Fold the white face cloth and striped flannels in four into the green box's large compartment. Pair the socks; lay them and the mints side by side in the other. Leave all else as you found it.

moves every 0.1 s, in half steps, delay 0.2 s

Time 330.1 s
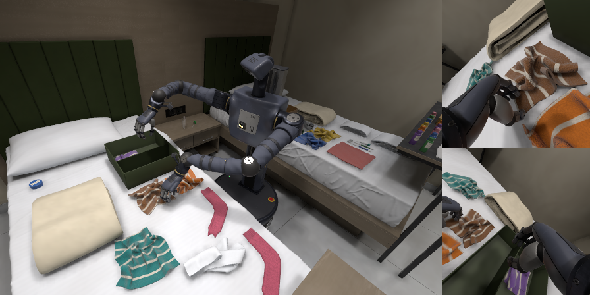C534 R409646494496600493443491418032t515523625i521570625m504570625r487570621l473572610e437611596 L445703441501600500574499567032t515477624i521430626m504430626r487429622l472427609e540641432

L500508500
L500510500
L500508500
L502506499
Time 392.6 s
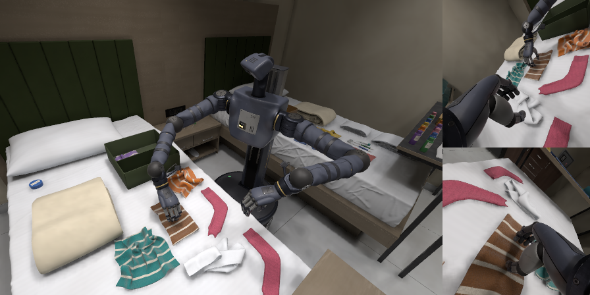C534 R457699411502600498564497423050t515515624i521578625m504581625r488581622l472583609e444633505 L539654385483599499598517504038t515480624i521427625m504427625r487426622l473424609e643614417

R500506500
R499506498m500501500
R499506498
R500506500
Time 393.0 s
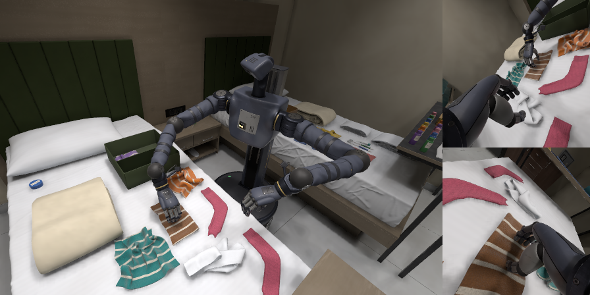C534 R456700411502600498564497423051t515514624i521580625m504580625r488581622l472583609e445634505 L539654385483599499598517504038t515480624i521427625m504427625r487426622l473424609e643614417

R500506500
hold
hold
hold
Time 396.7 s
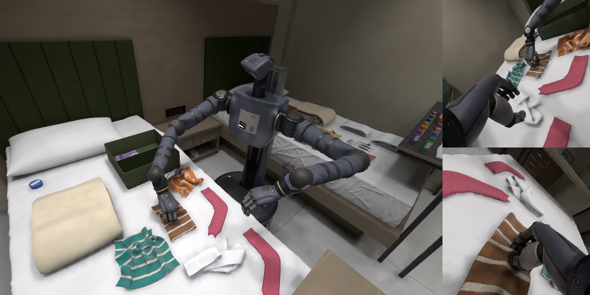C534 R456705411502600498564497423012t515528625i521554626m504556626r488552622l472555610e447637503 L540653385483599499598517504038t515480624i521427625m504427625r487426622l473424609e643614417

Rm500495500
R500504503m500495500
Rt502518496i499493498m501497498r500499500
R500504503500500500500t504534488i498485493m501493495
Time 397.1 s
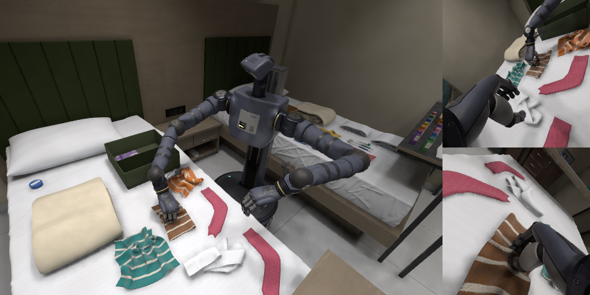C534 R457705410502600498564497423008t515527624i522549625m504550626r488548621l473549610e447637503 L540654385483599499598517504038t515480624i521427625m504427625r487426622l473424609e643614417

Rt506545479i497479489m501490493
Ri497478489m501489494
R500504500t506542479i498477488
Rt506542478m499488494
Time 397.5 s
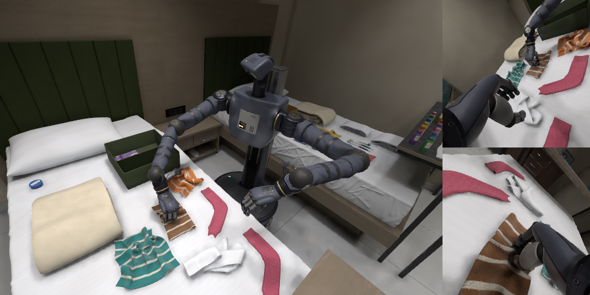C534 R456705411502600498564497423002t515532624i521549625m505549625r488547622l473549610e447637504 L539653385483599499598517504038t515480624i521427625m504427625r487426622l473424609e643614417

Rt506543478i497476487m500487494
hold
R501504502499500498500
Ri497476487m501487493
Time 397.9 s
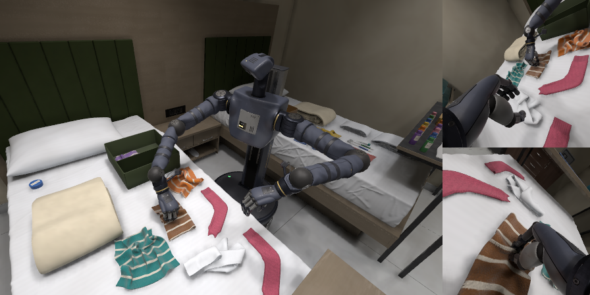C534 R456705411502600498564497423002t515532624i521549625m505548625r488547622l473549610e447637504 L539653385483599499598517504038t515480624i521427625m504427625r487426622l473424609e643614417

Rt506544478
hold
Rt506544477
hold
R500504500499500498500
hold
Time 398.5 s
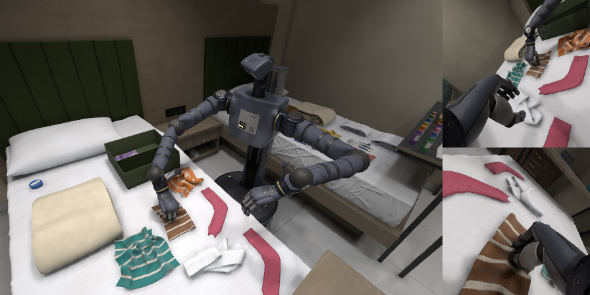C534 R456705411503600497564496423001t515532625i521549625m503548626r488547622l473549610e447638504 L540653385483599499598517504038t515480624i521427625m504427625r487426622l473424609e643614417

R500504500499500498500
hold
R500504500499500498500
hold
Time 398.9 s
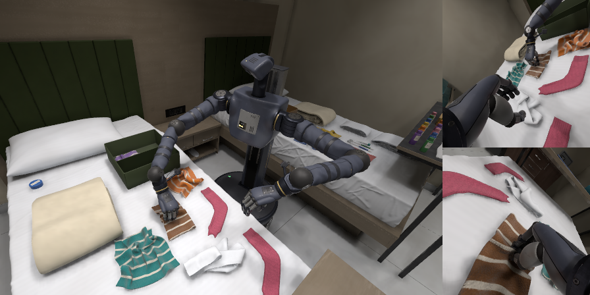C534 R456705411503600496564495423001t515532625i521549625m503548626r488547622l473549610e446638504 L540653385483599499598517504038t515480624i521427625m504427625r487426622l473424609e643614417

R500504500499500498500
hold
R500504500496500498500
hold
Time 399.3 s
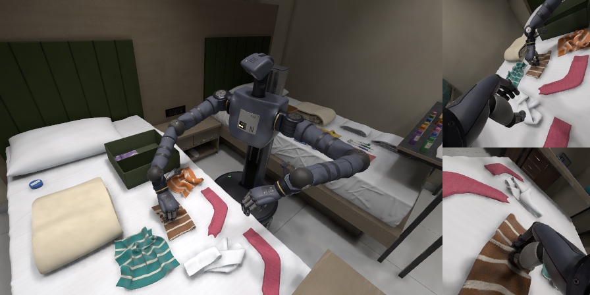C534 R456705411504600496564494424001t515532625i521549625m503548626r488547622l473549610e446638504 L540653385483599499598517504038t515480624i521427625m504427625r487426622l473424609e643614417

hold
hold
R500498500
R500490500
R500486500503500500500
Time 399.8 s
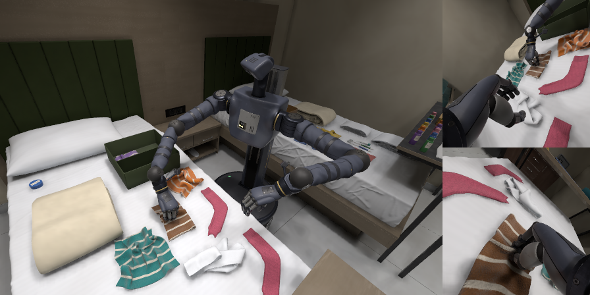C534 R456705411505600494564493424001t515532625i521549625m503548626r488547622l473549610e446639505 L540653385483599499598517504038t515480624i521427625m504427625r487426622l473424609e643614417

R500482500
R502482499
R500482500
R500482500501500502500e494482502
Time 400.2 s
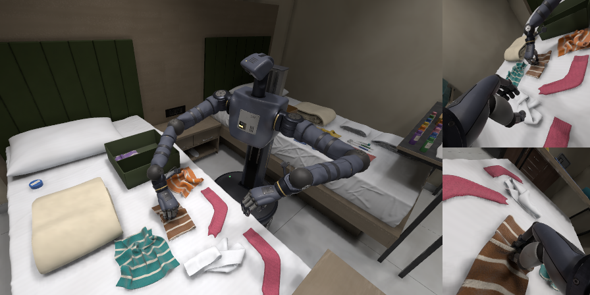C534 R456703411504600495564494424001t515532625i521549625m503548626r488547622l473549610e445637505 L539654385483599499598517504038t515480624i521427625m504427625r487426622l473424609e643614417

R500480500e493480500
R503472500500504500500e489480505
R504464499500508500500
R504458499501508502500
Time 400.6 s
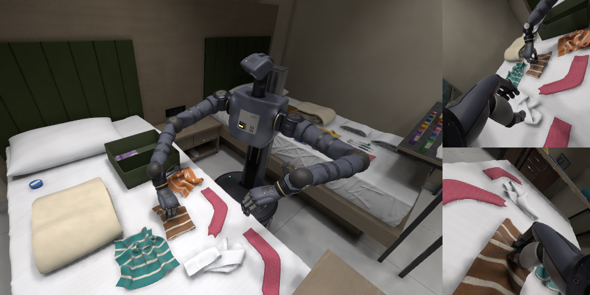C534 R456699411504600496564495424001t515532625i521549625m503548626r488547622l473549610e444634505 L539654385483599499598517504038t515480624i521427625m504427625r487426622l473424609e643614417

R504458499503508500500
R504456499502510499500
R504458499500510500500
R504458499500508500500
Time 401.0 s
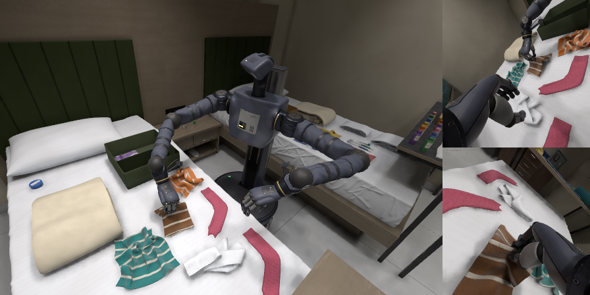C534 R457690411503600496560495420001t515532625i521549625m503548626r488547622l473549610e441629507 L539654385483599499598517504038t515480624i521427625m504427625r487426622l473424609e643614417

R504458499500508500500e491464504
R503458500501510502500e492464506
R504456499501510502500e493466505
R506456501500508500500
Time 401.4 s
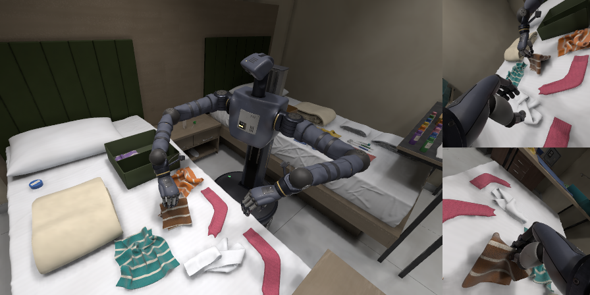C534 R458682410503600496555495416001t514533625i521549625m503548626r488547622l473549610e439622509 L539654385483599499598517504038t515480624i521427625m504427625r487426622l473424609e643614417

R506462501502508499500
R502476499
R500492500500502500500
hold
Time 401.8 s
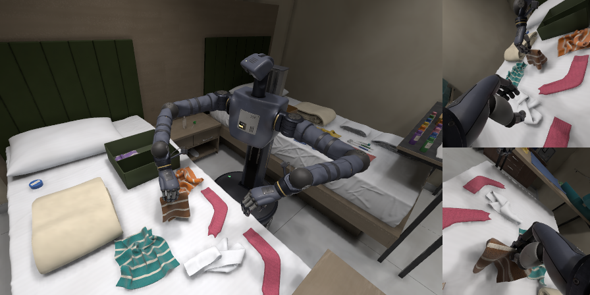C534 R459672410502600497548496412001t514533625i521549625m503548626r488547622l473549610e437616510 L539654385483599499598517504038t515480624i521427625m504427625r487426622l473424609e643614417

R500500500
hold
hold
hold
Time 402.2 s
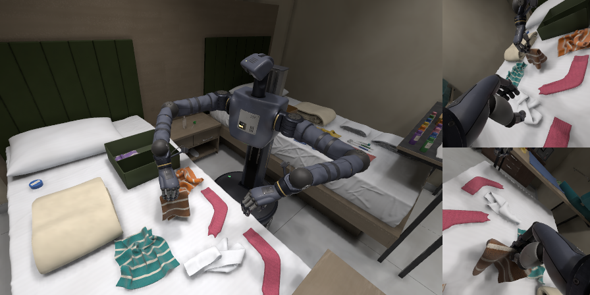C534 R459671410502600497547496412001t514533625i521549625m503548626r488547622l473549610e437615510 L539654385483599499598517504038t515480624i521427625m504427625r487426622l473424609e643614417

hold
hold
hold
hold
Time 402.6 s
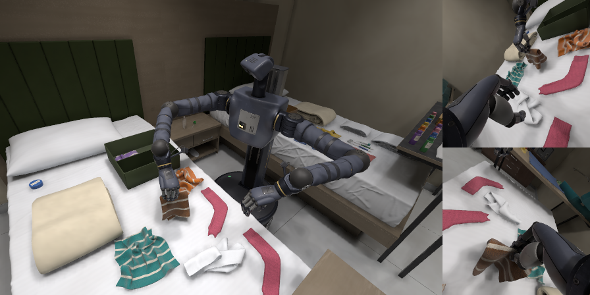C534 R459671410502600497547496412001t514533625i521549625m503548626r488547622l473549610e437615510 L539654385483599499598517504038t515480624i521427625m504427625r487426622l473424609e643614417

hold
hold
hold
hold
